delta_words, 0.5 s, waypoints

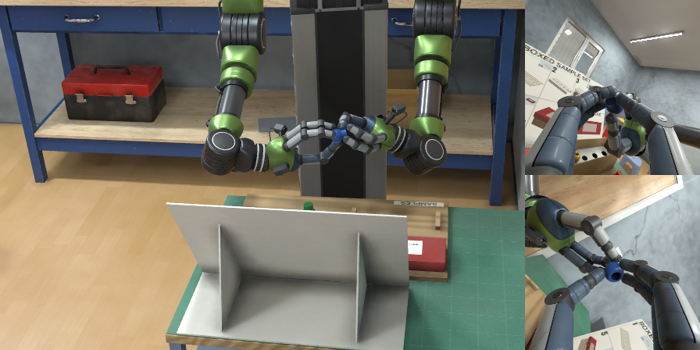R 87 850 1594, 91 -39 -14, -41 -87 -28, 20, tips 0 -19 145, 12 18 146, -12 19 147. L 121 839 1598, -61 -43 -66, -55 -38 75, 4, tips 0 13 145, 12 -3 143, -12 -14 147. Base. Camera 1074, -3 50 86, 100 7 0

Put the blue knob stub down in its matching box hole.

R right 0 close 15t500507498i500496499m500494499 L right 0 open 27t500512500i500481503m500489500 B500500500
